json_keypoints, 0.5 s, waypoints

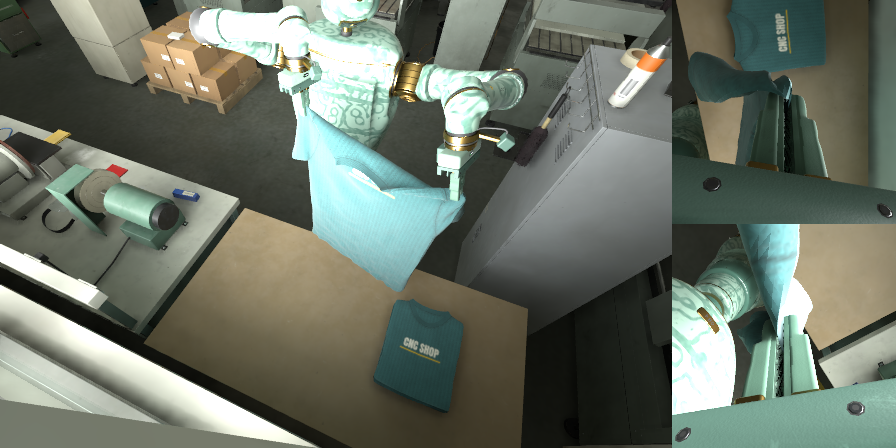R 320 -4 739, 6 11 -99, 95 -31 3, 3. L 464 456 739, 21 27 -94, 94 -31 12, 3. Base. Camera 1019 372 1283, -55 -21 -81, -38 92 2
{"right": {"points": [312.1, -16.4, 858.2, 309.0, -0.2, 738.8, 330.5, -7.3, 739.5]}, "left": {"points": [439.0, 422.8, 851.3, 474.9, 452.1, 740.0, 453.2, 459.4, 737.3]}, "base": [0.0, 0.0, 0.000]}

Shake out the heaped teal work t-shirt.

{"right": {"points": [290.8, 51.5, 847.7, 278.5, 74.7, 730.0, 299.8, 65.6, 728.3]}, "left": {"points": [449.7, 470.2, 838.2, 481.8, 509.6, 729.1, 463.4, 517.3, 728.2]}, "base": [0.0, 0.3, 0.000]}
